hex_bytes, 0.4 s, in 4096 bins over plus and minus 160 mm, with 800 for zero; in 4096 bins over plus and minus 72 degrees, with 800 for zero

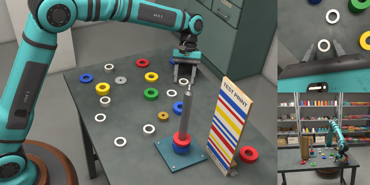R 190 795 981, -7 89 -44, -99 0 15, 57. Camera 812, 0 66 75, 100 -1 0

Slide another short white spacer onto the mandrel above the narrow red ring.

7F9803804800800800BD0
